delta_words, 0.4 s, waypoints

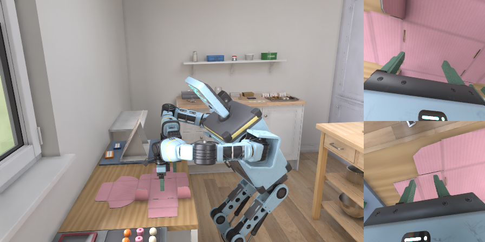R -64 727 1520, -1 100 0, 6 0 -100, 46. L -125 714 1303, 0 100 -1, -6 1 100, 96. Base. Camera 1567, -1 27 96, 100 3 0

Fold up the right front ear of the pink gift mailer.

R right 33 down 26 away 53 tipaway 0 L down 48 tipaway 0 B500500500
